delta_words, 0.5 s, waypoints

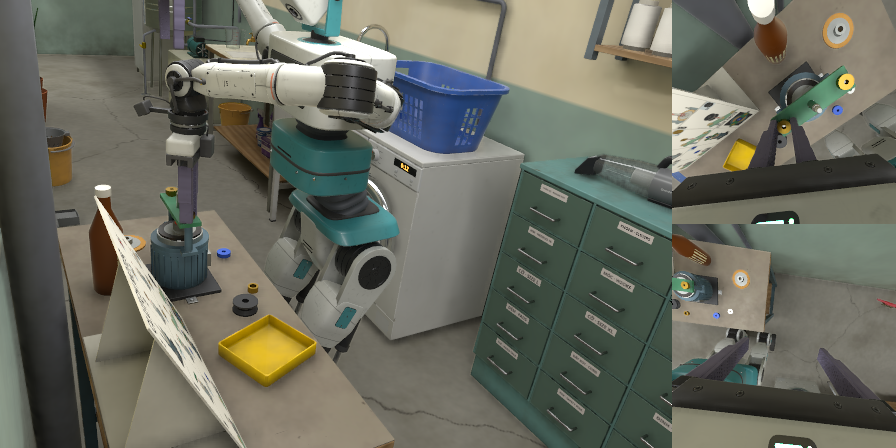R -389 227 1462, 0 100 0, -48 0 88, 128. L -234 474 984, 0 100 0, 0 0 100, 24. Base. Camera 1432, 5 43 90, 99 -11 0

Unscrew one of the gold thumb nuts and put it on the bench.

R right 0 L up 1 ccw 61 close 23
